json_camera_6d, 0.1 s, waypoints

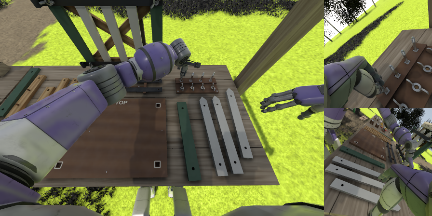R 430 17 384, 0 50 87, -96 -24 14, 96, tips 15 -12 123, 21 106 124, 4 106 125, -13 107 122. L 118 -193 622, 0 49 87, -37 81 -46, 0, tips 15 -38 124, 24 -52 126, 6 -53 126, -10 -40 61. Base. Head 0 60. Camera 1333, 0 -50 -87
{"right": {"position": [0.430, 0.017, 0.384], "rotation": [-0.273, 0.834, -0.479, -0.962, -0.236, 0.137], "gripper": 0.096, "thumb": [0.015, -0.012, 0.123], "index": [0.021, 0.106, 0.124], "middle": [0.004, 0.106, 0.125], "ring": [-0.013, 0.107, 0.122]}, "left": {"position": [0.118, -0.193, 0.622], "rotation": [0.928, 0.322, -0.185, -0.371, 0.807, -0.459], "gripper": 0.000, "thumb": [0.015, -0.038, 0.124], "index": [0.024, -0.052, 0.126], "middle": [0.006, -0.053, 0.126], "ring": [-0.010, -0.040, 0.061]}, "base": [0.000, 0.000, 0.000], "head": [0.002, 1.052]}

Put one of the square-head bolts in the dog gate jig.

{"right": {"position": [0.430, 0.017, 0.384], "rotation": [-0.285, 0.830, -0.480, -0.959, -0.245, 0.145], "gripper": 0.096, "thumb": [0.015, -0.012, 0.123], "index": [0.021, 0.106, 0.124], "middle": [0.004, 0.106, 0.125], "ring": [-0.013, 0.107, 0.122]}, "left": {"position": [0.116, -0.210, 0.591], "rotation": [0.930, 0.320, -0.182, -0.368, 0.807, -0.461], "gripper": 0.000, "thumb": [0.015, -0.044, 0.123], "index": [0.023, -0.049, 0.125], "middle": [0.006, -0.050, 0.124], "ring": [-0.010, -0.041, 0.060]}, "base": [0.000, 0.000, 0.000], "head": [0.002, 1.049]}
